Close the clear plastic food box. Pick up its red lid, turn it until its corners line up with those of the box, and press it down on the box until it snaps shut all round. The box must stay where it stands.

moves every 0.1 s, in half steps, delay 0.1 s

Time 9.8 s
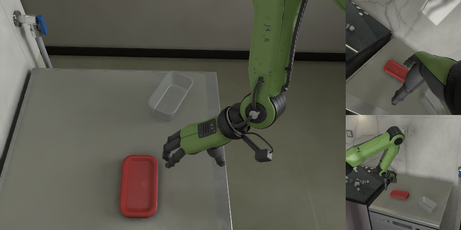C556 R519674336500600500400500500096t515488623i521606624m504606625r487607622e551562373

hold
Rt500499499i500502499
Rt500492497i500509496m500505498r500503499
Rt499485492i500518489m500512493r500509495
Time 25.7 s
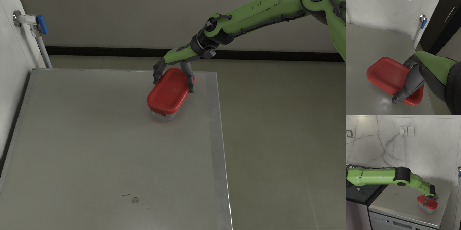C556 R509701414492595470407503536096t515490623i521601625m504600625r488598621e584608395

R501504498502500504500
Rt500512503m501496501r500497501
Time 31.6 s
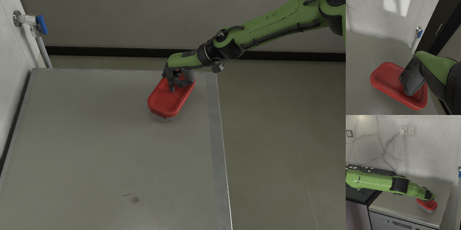C556 R507701411477594476408487536000t521543581i518544623m506544575r490540566e594615397

R504496498498484499500i499505502
R503490500498486499500i499506502
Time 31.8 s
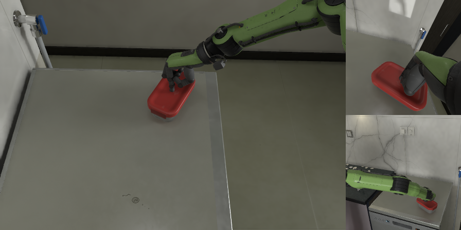C556 R508701410479594473405487530000t521543581i518545624m506544575r490540566e594615397

R501482498497486500500i499505502
R498470496494484501500i499500500
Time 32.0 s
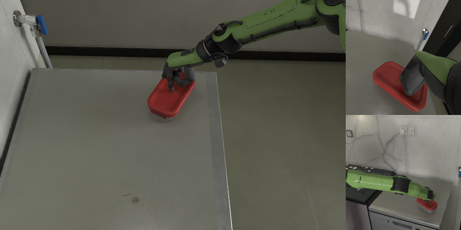C556 R508701410481594472404488525000t521544580i517549625m506544575r490540566e594615397

R500462490489480502500i500498499
R507456487482476501500i500498499
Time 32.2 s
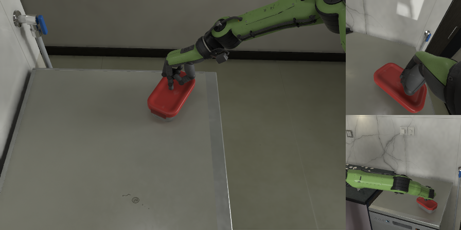C556 R508698410482593469403488520000t521544580i517550625m506544575r490540566e593614397

R517454483476474500500
R532456476471474496500i500499500
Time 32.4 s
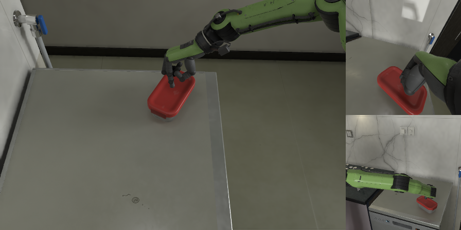C556 R508693408484591462401488512000t521544580i517548624m506544575r490540566e592613397

R540458472470474493500i500498500
R536458471474478491500i500499500
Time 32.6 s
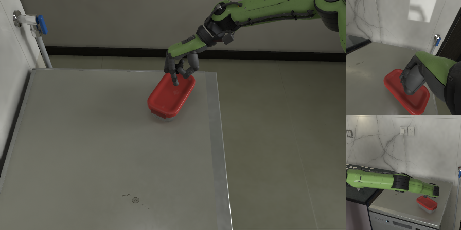C556 R511688406489587451401490504000t521544580i517548624m506544575r490540566e592613397

R526460474477482491500
R521466478481486491500i500501500
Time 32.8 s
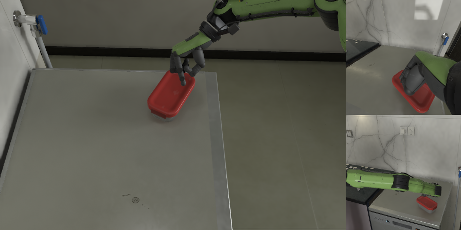C556 R516684402496582443400493496000t521544580i517547624m506544575r490540566e591612397

R516476485486490492500
R509486491
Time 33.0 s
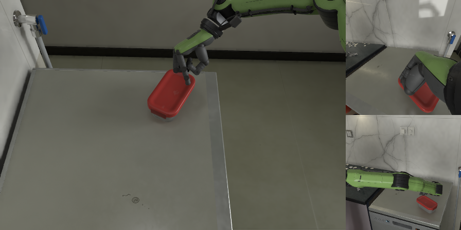C556 R518680400502577437401495491000t521544580i517547624m506544575r490540566e590611396

R504496495498498499500i500502501
Ri500502501
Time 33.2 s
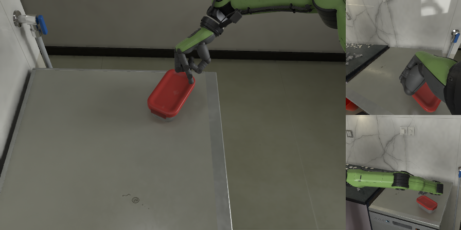C556 R519678399505575435401497489000t521544580i518545624m506544575r490540566e590610396

hold
Rt500501501i499502501
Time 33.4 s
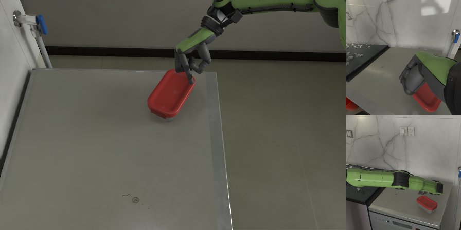C556 R519678399505576435401497489000t521544580i518547624m506544575r490540566e590610396

Rt499500512i498514503m500500507r500499503
Rt497486535i499530505m499508528r500497518
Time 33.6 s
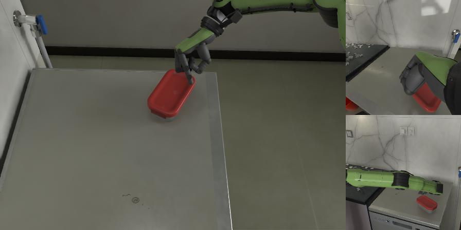C556 R519678399505576435401497489000t521544581i517548625m506543575r490540566e590610396

Rt495459541i502549501m498535545r498518545
Rt495447528i501544498m498557540r497552551
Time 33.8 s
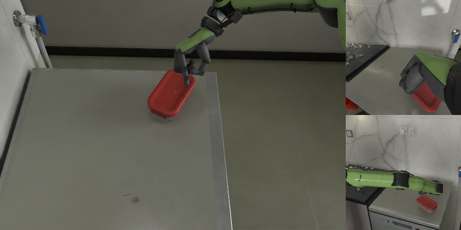C556 R519678399505576435401497489004t519538606i516567629m505546595r490537579e590610396

Rt497462509i503524497m499553520r498566533
Rt499481499i503513497r500548509
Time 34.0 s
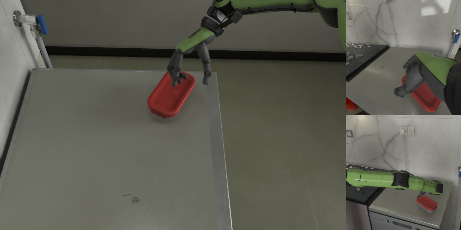C556 R519678399505576435401497489078t516500625i518597627m504587625r487572621e590610396

Rt500493498r500518498
Rr500506498
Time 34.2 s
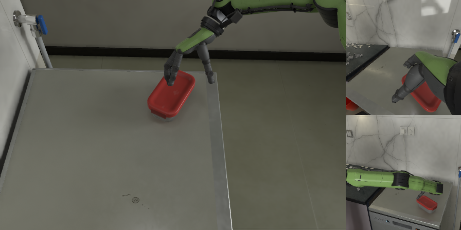C556 R519678399505576435401497489096t515491624i520603625m504605626r488603623e590610396

Rr500503499
hold
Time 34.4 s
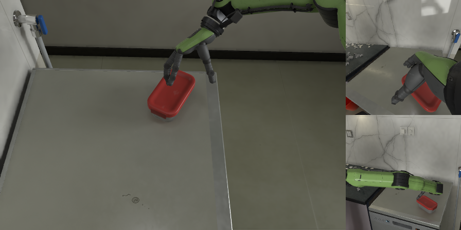C556 R519678399505576435401497489096t516489623i521604625m504606626r487605622e590610396

Rm500501500
hold
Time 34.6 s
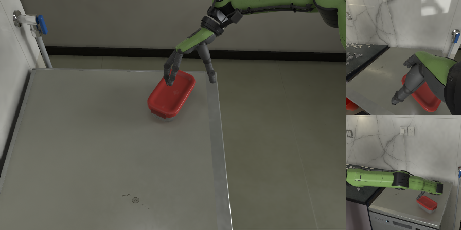C556 R519678399505576435401497489096t515488623i521604625m504606626r488606622e590610396

hold
hold
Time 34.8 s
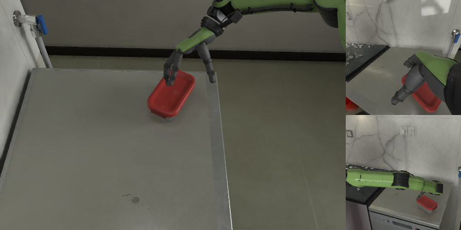C556 R519678399505576435401497489096t515488623i521604625m504606626r488607622e590610396

hold
hold
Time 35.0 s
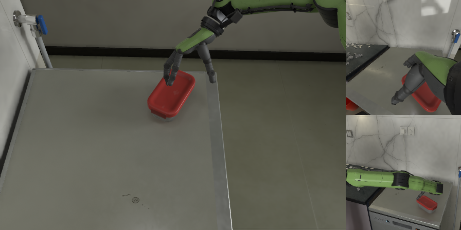C556 R519678399505576435401497489096t515488623i521604625m504606626r488607621e590610396

hold
hold
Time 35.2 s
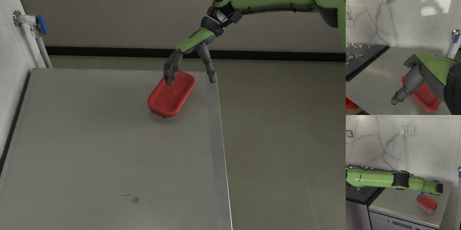C556 R519678399505576435401497489096t515488623i521604625m504606626r488607621e590610396

done
